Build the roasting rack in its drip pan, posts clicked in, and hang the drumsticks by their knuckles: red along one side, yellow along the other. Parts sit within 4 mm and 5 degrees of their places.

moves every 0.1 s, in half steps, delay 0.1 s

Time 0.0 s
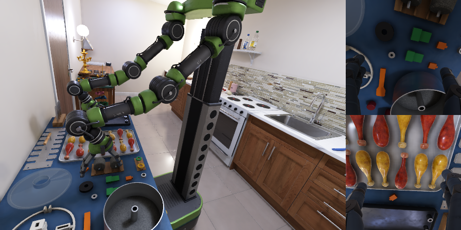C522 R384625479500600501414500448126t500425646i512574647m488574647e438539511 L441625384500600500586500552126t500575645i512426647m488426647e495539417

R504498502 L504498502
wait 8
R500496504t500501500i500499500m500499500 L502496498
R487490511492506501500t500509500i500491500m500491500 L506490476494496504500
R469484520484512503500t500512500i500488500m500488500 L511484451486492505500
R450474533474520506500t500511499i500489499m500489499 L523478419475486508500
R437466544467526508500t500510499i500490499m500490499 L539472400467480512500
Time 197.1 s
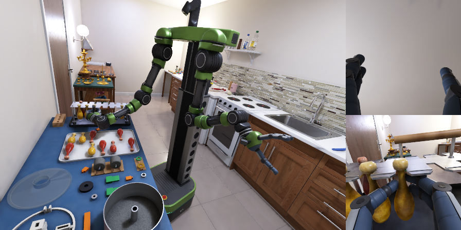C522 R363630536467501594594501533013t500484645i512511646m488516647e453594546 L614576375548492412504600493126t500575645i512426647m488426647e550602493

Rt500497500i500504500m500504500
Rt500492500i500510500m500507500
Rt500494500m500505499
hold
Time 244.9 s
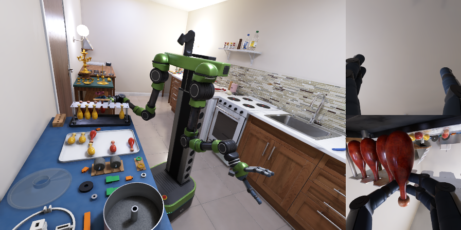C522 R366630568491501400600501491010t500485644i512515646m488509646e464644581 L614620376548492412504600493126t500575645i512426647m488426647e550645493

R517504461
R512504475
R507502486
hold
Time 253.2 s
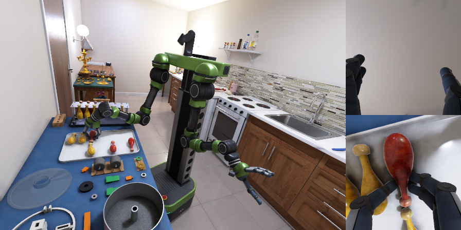C522 R384655480489599507595509529017t500482646i512518647m488514647e455637543 L614620375548492412504600493126t500575645i512426647m488426647e550645493

Rm500495500
Rt500502499m500499499
Rt500509497i500493498m500495498
Rt500515494i500488496m500491496
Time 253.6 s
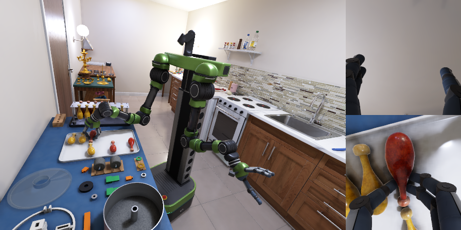C522 R384655480489599507595509529015t500482646i512518647m488511647e455637543 L614620375548492412504600493126t500575645i512426647m488426647e550645493

Rt500518492i500485494m500487494
Rt500517492i500485494m500487494
Rt500517492i500485494m500486494
Ri500485494
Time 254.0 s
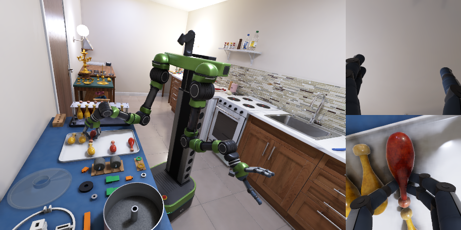C522 R384655480489599507595509530011t500485644i512516646m488510646e455637543 L614620375548492412504600493126t500575645i512426647m488426647e550645493

Rt500517493i500484494m500486494
Rt500518492
Rm500485494
Ri500483493m500485493
R500494502t500519491
R500472502t500520491i500482493m500484493
R502446504498500502500
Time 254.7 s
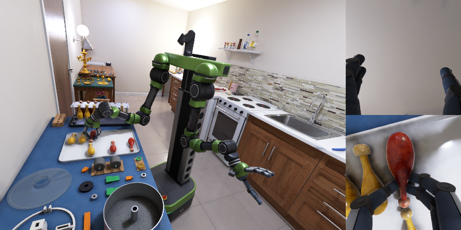C522 R384654480489599507595509529010t500485644i512516646m488510646e455637543 L614620375548492412504600493126t500575645i512426647m488426647e550645493

R505422514490498505500t500521490i500482492
R510410529477498511500
R515414543465498514500i500481492m500483492
R518424555459498515500
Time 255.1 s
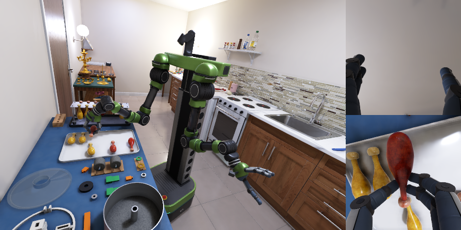C522 R384643482485599500595514529010t500485644i512516646m488510646e454637543 L614620375548492412504600493126t500575645i512426647m488426647e550645493

R518434561455496517500
R516438561453496517500
R512436563453494517500
R508434563453494515500
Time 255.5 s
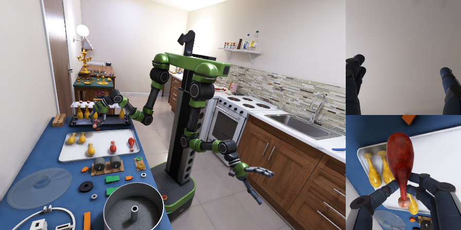C522 R387632491477594475592530526010t500485644i512515646m488509646e460641554 L614620375548492412504600493126t500575645i512426647m488426647e550645493

R502432562451494515500
R496432562451494513500
R488430563449496513500
R479428567449496511500
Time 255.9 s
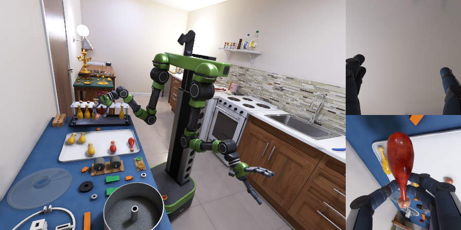C522 R386622500471582451588543519010t500485644i512515646m488509646e467644564 L614620375547492412504600493126t500575645i512426647m488426647e550645493

R473426572449498509500
R469422578449498507500
R468416588450498503500
R467412598450498503500
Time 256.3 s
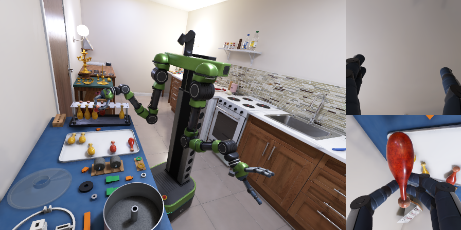C522 R382609510469564430586550508010t500485644i512515646m488509646e471645570 L614620375547492412504600493126t500575645i512426647m488426647e550645493

R469412608452498501500
R472416618454498499500
R477424627458496497500
R483436633460496495500
